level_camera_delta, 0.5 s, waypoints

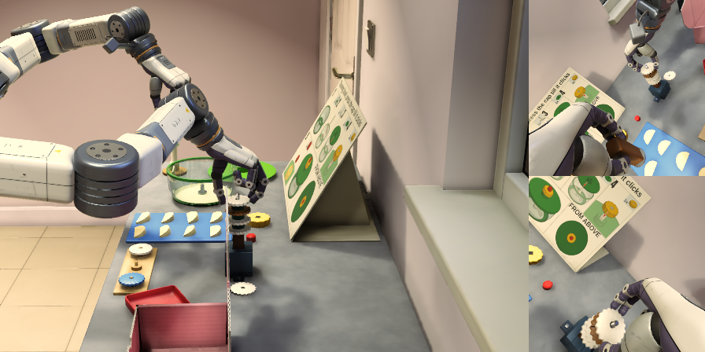R -53 570 1466, 0 100 0, 96 0 28, 45, tips 15 17 125, 24 78 126, 6 77 125, -10 40 62, -21 39 56. L -206 470 1688, 0 100 0, -92 0 40, 18, tips 15 -30 124, 23 -63 125, 6 -63 125, -10 -43 56, -22 -42 51. Base. Camera 736, 0 34 94, 100 0 0

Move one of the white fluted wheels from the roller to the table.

R484463495500485500486t500505499i500497499m500498500r499502497l500501498 L500500500500499500485t503482494i498511497m499508497r500500500l501501501 B500500500
